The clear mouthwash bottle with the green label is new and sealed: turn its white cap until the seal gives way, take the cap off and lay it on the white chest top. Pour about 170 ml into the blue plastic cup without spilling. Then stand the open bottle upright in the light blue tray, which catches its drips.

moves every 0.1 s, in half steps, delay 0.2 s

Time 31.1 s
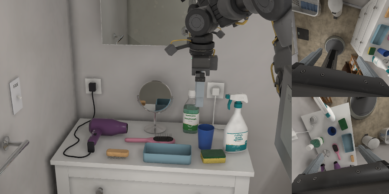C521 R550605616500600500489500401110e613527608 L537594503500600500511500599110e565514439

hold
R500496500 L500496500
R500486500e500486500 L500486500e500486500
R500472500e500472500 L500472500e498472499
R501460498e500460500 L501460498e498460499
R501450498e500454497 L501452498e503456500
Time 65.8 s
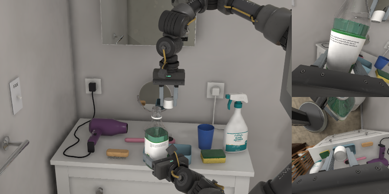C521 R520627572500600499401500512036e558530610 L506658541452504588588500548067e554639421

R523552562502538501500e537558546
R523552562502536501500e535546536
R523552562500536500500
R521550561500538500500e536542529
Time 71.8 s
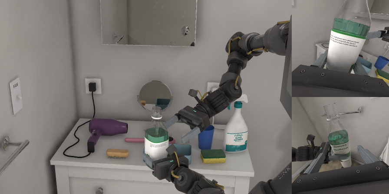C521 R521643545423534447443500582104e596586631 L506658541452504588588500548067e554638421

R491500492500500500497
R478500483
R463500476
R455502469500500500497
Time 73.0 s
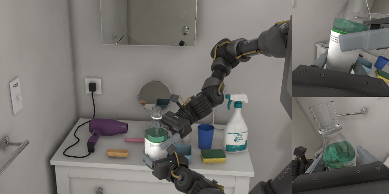C521 R503644534423534446443500582098e580591623 L506658541452504588588500548067e554638421

hold
R503498500500500500497
hold
R500500500502500501497
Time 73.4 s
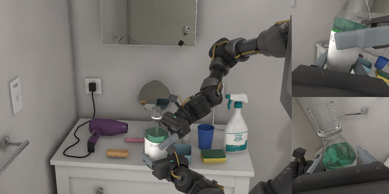C521 R502644533423534446443500582095e578591623 L506658541452504588588500548067e554638421

hold
R501500498500500500497
hold
R503498500500500500497
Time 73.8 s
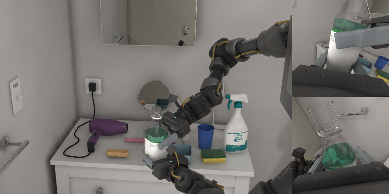C521 R502644533423534447443500582086e578591623 L506658541452504588588500548067e554638421

hold
R501498498500500500497
hold
R501500498500500500497
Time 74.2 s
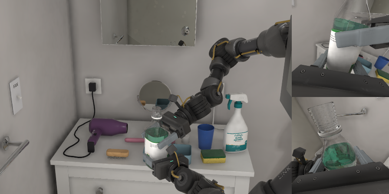C521 R502644533423534447443500582083e578591623 L506658541452504588588500548067e554638421

hold
R500500500500500500497
hold
R500498500500500500497
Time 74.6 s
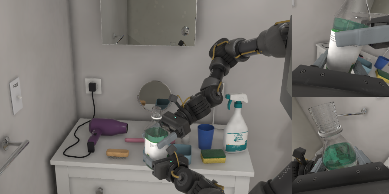C521 R502644533423534446443500582075e578591623 L506659541452504588588500548067e554638421

hold
hold
L501498498500500500507
hold
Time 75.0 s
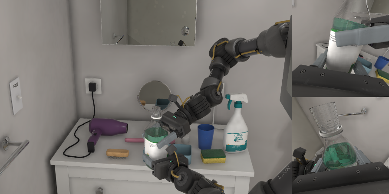C521 R502643533423534446443500582075e578591623 L506658541452504588588500548068e554638421

L501498498502500501507
R501500498502500501497
hold
L501496498500500500507
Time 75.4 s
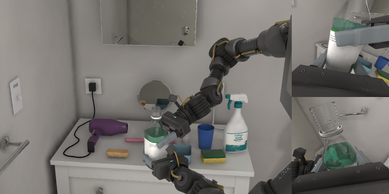C521 R502644533423534446443500582075e578591623 L506658541452504588588500548069e554638421

hold
L501496498
hold
hold
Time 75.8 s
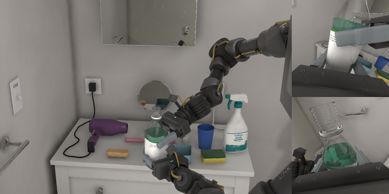C521 R502644533423534446443500582074e578591623 L506658541452504588588500548068e554638421

L501496498500500500507
L501496498500500500531
hold
R500494500500500500497
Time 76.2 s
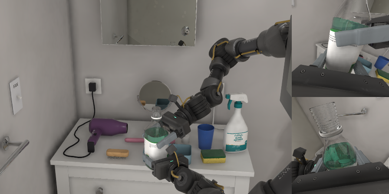C521 R502644533423535447443500582073e578591623 L506658541452503588588500548077e554638421

R500494500
hold
hold
R501496498499500502497
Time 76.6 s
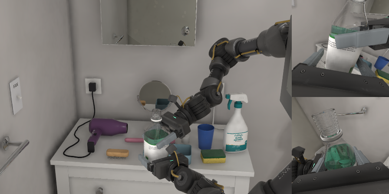C521 R502644533423535447443500582071e578591623 L506658541452504588588500548100e554638421

hold
R501496498500500500497 L507500492
L513500479
R500494503500504500497 L520500465
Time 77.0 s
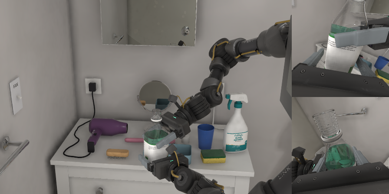C521 R502644533423534446443500582069e578591622 L506658540452504588588500548100e554638421

R499490510500508500500 L528498450
R497482519500514500500 L531498440
R496478526500520500497 L535500435e512504434
R500476534497524500500 L534498439
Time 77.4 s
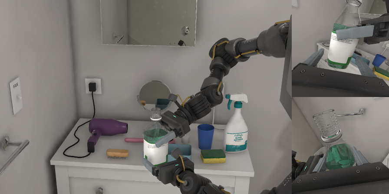C521 R502643535421535450446500584068e578591623 L510658532452504588588500548100e556640413

R509474545496528499500 L529500448
R524476558496532499500 L524500457
R540480567493534499500 L520498465
R558488571491532498500 L515498476
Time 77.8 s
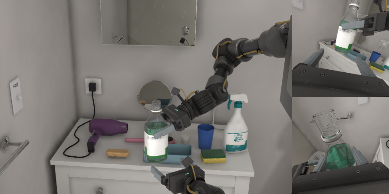C521 R502639541414535462460502592068e582591624 L516658521452504588588500548100e559640400

R570496572491532498500
R580504572492530501500e563528504
R584512571494530500500e565534501
R583516569494532500500e576544495
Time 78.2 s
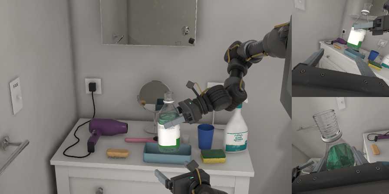C521 R515637558408535484486508599068e594595628 L519658516452504588588500548100e561640395

R581520568496534502500e586552487
R576522565496534502500e586554477
R564522558497534503500e587560470
R549522553497536503500e593566459
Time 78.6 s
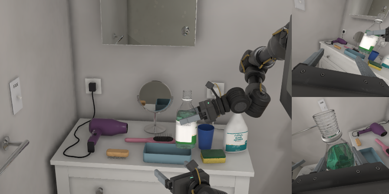C521 R530640571406535501506511599068e610603627 L519658516452504588588500548100e561640395

R536522550496536502500e593566448
R526522549496536502500e580560445
R519522545495536503500e561558442
R510520543490534505500e544552443
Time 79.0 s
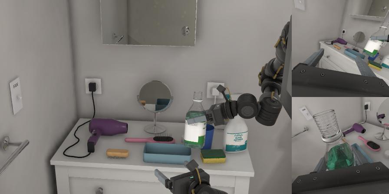C521 R541646584410534527533514593068e628615620 L519658517452504588588500548100e561640395

R502520541488532508500e529546448
R496520541485532511500e517542453
R492518540484530512500e508536460
R487518539483528514500e505530464
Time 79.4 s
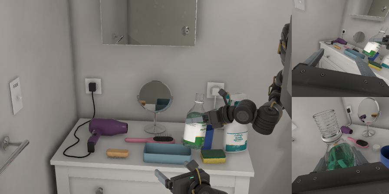C521 R543650593417534544552521583068e638625609 L519658516452504588588500548100e561640395

R486518538480524517500e505524470
R483518535480522520500e505518476
R484516534480518520500e506514478
R484514531482516521500e507512482
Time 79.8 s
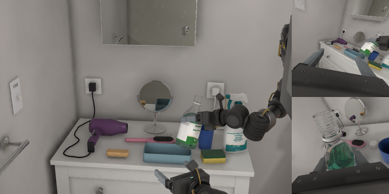C521 R540655602424532557565539566068e639632601 L519658516452504588588500548100e561640395

R486514528482512521500e509510484
R488512524483510520500e508506488
R490508521486508519500
R491508516488506516500
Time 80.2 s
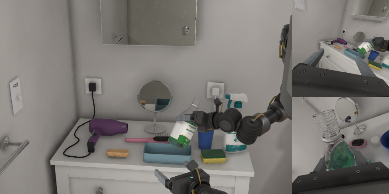C521 R536659609426528561565556552068e640635597 L519658517452504588588500548100e561640395

R493506515490504512500
R492504512491502511500
R495502509494502510500
R498500506495502509500
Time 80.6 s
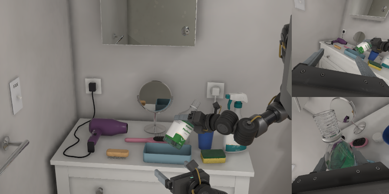C521 R534661613426526562560567544068e640635597 L519658516452504588588500548100e561640395

hold
hold
hold
hold
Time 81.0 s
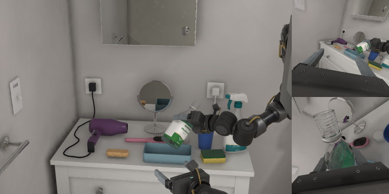C521 R533662615426524562558570542068e640634597 L519658517452504588588500548100e561640395

hold
L501502498
hold
hold
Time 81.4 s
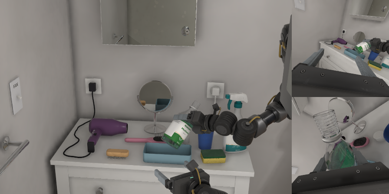C521 R533662615426524562558570542068e640634597 L519658517452504588588500548100e561640395

hold
R502498501495502506500
R502500504492504512500
R502504507488506516500
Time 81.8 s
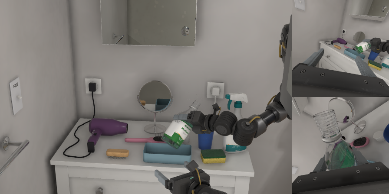C521 R533662615426524562557571541068e640634597 L519659516452504588588500548100e561640395

R503506505489506519500
R505506507486504522500
R505506507485504524500 L500500497
R505506504485502524500
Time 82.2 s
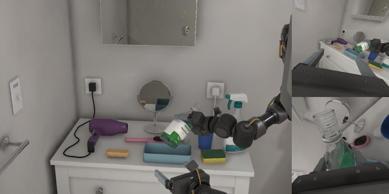C521 R534663616425521563551578535068e640635596 L519659517452504588588500548100e561640395

R504510501485500524500
R501512498485500524500
R497512497486500522500
R497512495486500519500
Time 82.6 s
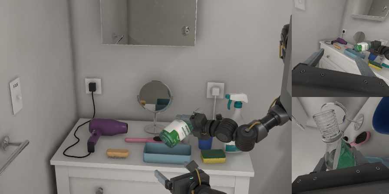C521 R534666617423514562536590524068e641636595 L519659516452504588588500548100e561640395

R498512496488500516500
R500510497491500513500
R500508500492500512500
R501506498492500512500
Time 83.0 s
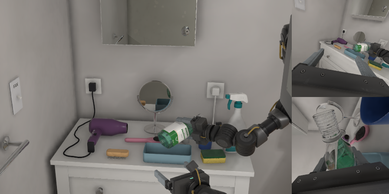C521 R534669617422510561524596515068e641637592 L519659516452504588588500548100e561640395

R501506498494500510500
R501504498494500510500
R502502501495500509500
R503500500496502507500
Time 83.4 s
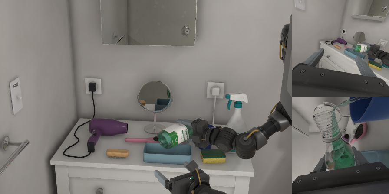C521 R534671617421507561516598511068e641639590 L519659516452504588588500548100e561640395

hold
R501498498497500503500
R500498500497500503500
R500498500499500504500
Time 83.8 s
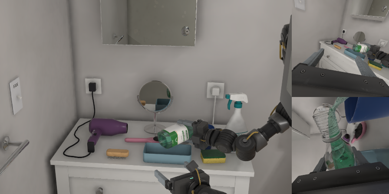C521 R534672617421505561513599509068e641640589 L519659516452504588588500548100e561640395

R501496498499500504500
R501496498497500503500
R501496498497500503500
R501494498
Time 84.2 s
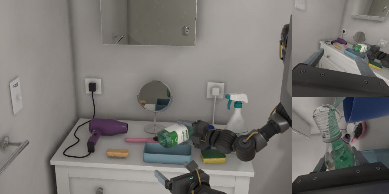C521 R534672617421504561511599508068e640640588 L519659516452504588588500548100e561640395

R501494498497500503500
hold
R501496498499500504500
hold
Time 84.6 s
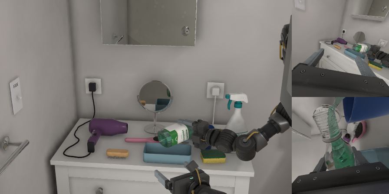C521 R534671617421504561510599506068e641640589 L519659516452504588588500548100e561640395

R501496498499500504500
hold
R500494500497500503500
hold
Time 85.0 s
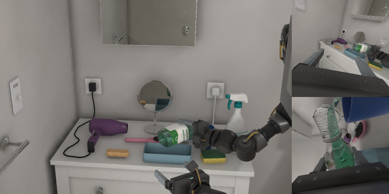C521 R534671617421503561508600506068e641640588 L519659516452504588588500548100e561640395

R501496498497500503500
R501496498
R501496498499500504500
R501494498
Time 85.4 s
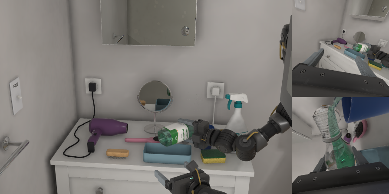C521 R534671617421503561507600504068e641640588 L519659516452504588588500548100e561640395

hold
R502496501497500503500
R502496501
R500498500501500498500
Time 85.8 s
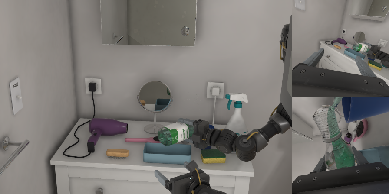C521 R534670617421502561506600504068e641640588 L519659516452504588588500548100e561640395

R500502497505500494500
R498504496508500488500
R497500497510500482500
R498486499514500478500
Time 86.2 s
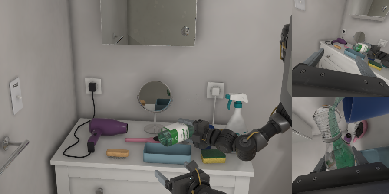C521 R534671617421503561508599506068e641640588 L519659516452504588588500548100e561640395

R501476498517500475500
R504472501518500473500
R506472502519500472500
R503474500519500472500
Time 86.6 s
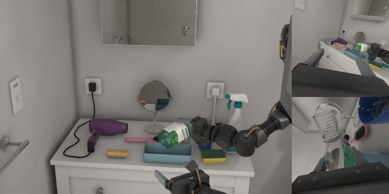C521 R534668617422511562526595516068e641638591 L519659516452504588588500548100e561640395

R498478499519500472500e490492518
R497480497518500473500
R497480497517500475500
R500480497515500476500
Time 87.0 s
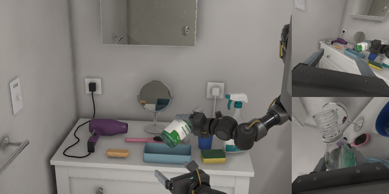C521 R534664617425518564544585528068e641636595 L519659516452504588588500548100e561640395

R500482497513500482500
R501488498508500491500
R500494500
hold
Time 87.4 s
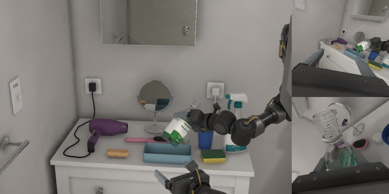C521 R534660617429524566559571538068e639636596 L519659516452504588588500548100e561641395

hold
hold
hold
hold
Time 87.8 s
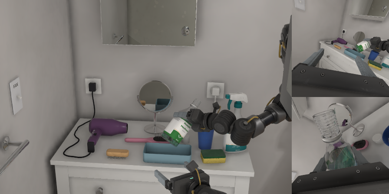C521 R534660617429524566559571538068e639636596 L519659516452504588588500548100e561641395

hold
hold
R497494495501496498500
R494490492505494494500
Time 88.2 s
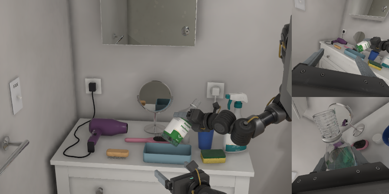C521 R534660617429524566559571538068e639636596 L519659516452504588588500548100e561641395

R489488491506490490500
R488488490509488487500
R488488490513484485500
R486488488514482483500
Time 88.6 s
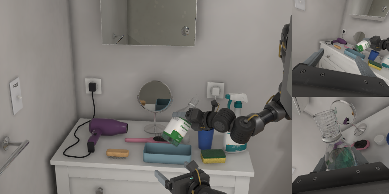C521 R533659616427525564561567543068e638635598 L519659516452504588588500548100e561641395

R486490488516480482500
R486490488519478482500
R488492490520478480500
R489494488520480483500
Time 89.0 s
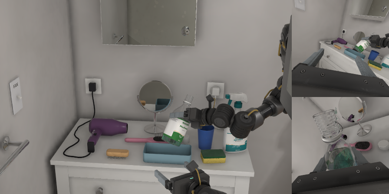C521 R529657613423529556562551559068e637631603 L519659516452504588588500548100e561641395

R488494487520480483500
R488496487520480483500
R488496490522480484500
R488498490522480487500
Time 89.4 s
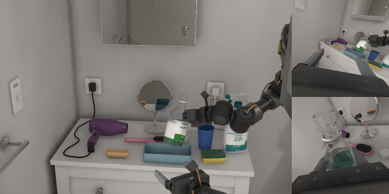C521 R527656611419532549558533575068e636625609 L519659516452504588588500548100e561641395

R488498490520480489500
R489498488518482489500
R491498489516484490500
R489500491515486492500
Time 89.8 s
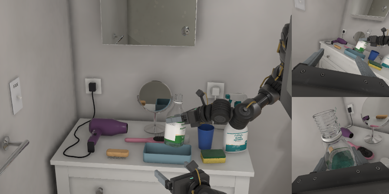C521 R524657609416534542549515586068e635621614 L519659516452504588588500548100e561641395

R489502491514488493500
R491504492511492496500
R495514493507496498500
R498524496
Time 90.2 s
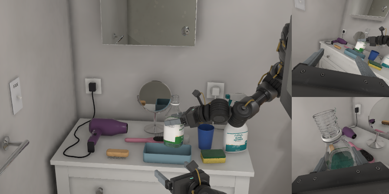C521 R521657607414534538541502591068e633619616 L519659516452504588588500548100e561641395

R501532498
R503538500
R501538498
R501536498
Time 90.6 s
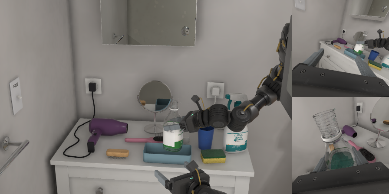C521 R521663607414534537540500592068e632621614 L519659516452504588588500548100e561641395

R501530498
R501522498
R501516498
R501512498
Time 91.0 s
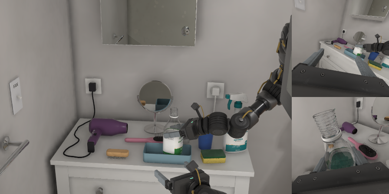C521 R521670607414534537540501592068e632625611 L519659516452504588588500548100e561641395

hold
hold
hold
R500500500501500498534
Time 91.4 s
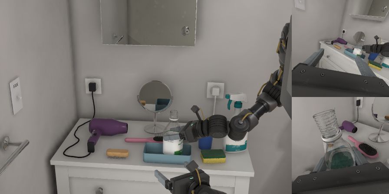C521 R521673607414534537540500592068e632626610 L519659516452504588588500548100e561641395

hold
R503500500
hold
hold
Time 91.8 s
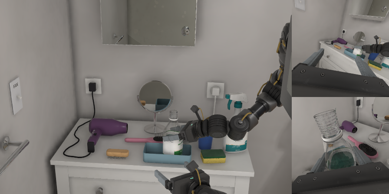C521 R521673607414534538540500592086e632626610 L519659516452504588588500548100e561640395

hold
R507498495
R519494490
R537490485
